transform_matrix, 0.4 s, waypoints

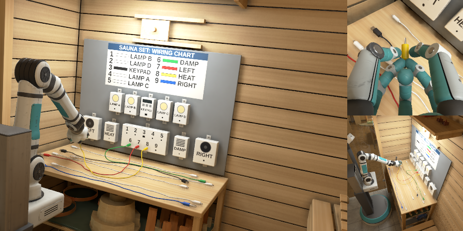R 596 160 115, 72 41 -56, 13 -87 -48, 18, tips 0 -24 147, 24 -8 147, 5 4 145, 13 -17 93, -5 -4 145. Base. Camera -893 -927 609, 92 35 -17, 37 -92 11
matrix: 0.683 0.128 0.719 0.596 -0.274 -0.868 0.414 0.160 0.677 -0.480 -0.558 0.115; gripper: 0.018; thumb: 0.000 -0.024 0.147; index: 0.024 -0.008 0.147; middle: 0.005 0.004 0.145; ring: 0.013 -0.017 0.093; little: -0.005 -0.004 0.145
base: 0.000 0.000 0.000

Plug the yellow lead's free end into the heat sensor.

matrix: 0.577 -0.285 0.765 0.657 -0.579 -0.804 0.138 0.132 0.576 -0.522 -0.629 0.114; thumb: 0.000 -0.025 0.147; middle: -0.004 -0.004 0.137; ring: 0.013 -0.017 0.094; little: 0.004 0.001 0.138
